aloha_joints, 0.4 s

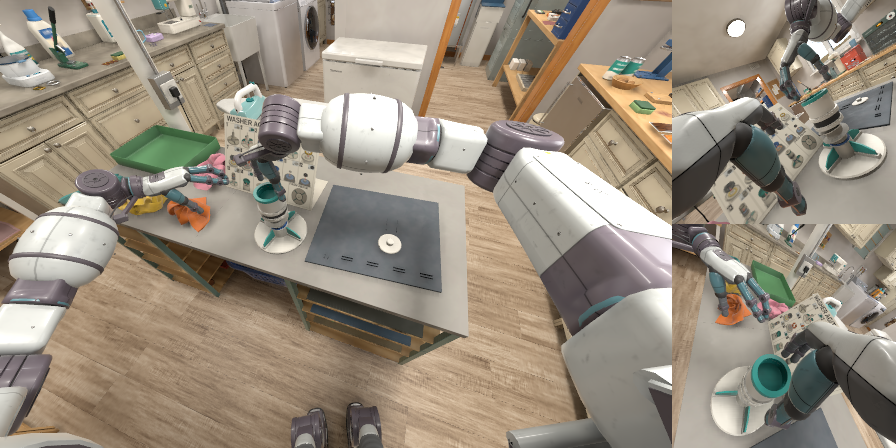R joints 91 24 -82 107 50 -73 54, 664 127 248, -1 -1 -100, 86 50 -1, 96, tips 21 -1 153, 34 116 154, 9 116 154. L joints 40 46 -14 79 117 -69 -75, 717 346 175, 23 -55 -80, -31 74 -60, 119, tips 21 14 152, 30 -130 154, 6 -130 154. Torso joints 532. Base. Head -6 52. Camera 148 -7 701, 61 -7 -79, -11 -99 0
[0.698, 0.799, -0.247, 1.379, 2.041, -1.207, -1.307, 1.00, 0.021, 0.014, 0.152, 0.030, -0.130, 0.154, 0.006, -0.130, 0.154, 1.585, 0.427, -1.439, 1.859, 0.864, -1.267, 0.936, 0.81, 0.021, -0.001, 0.153, 0.034, 0.116, 0.154, 0.009, 0.116, 0.154, 0.532, 0.000, 0.000, 0.000, -0.109, 0.913]

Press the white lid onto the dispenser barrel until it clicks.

[0.698, 0.800, -0.247, 1.380, 2.041, -1.207, -1.307, 1.00, 0.021, 0.014, 0.152, 0.030, -0.130, 0.154, 0.006, -0.130, 0.154, 1.579, 0.601, -1.435, 1.994, 0.888, -1.238, 0.909, 0.71, 0.021, 0.007, 0.153, 0.034, 0.109, 0.154, 0.009, 0.110, 0.154, 0.532, 0.000, 0.000, 0.000, -0.109, 0.913]
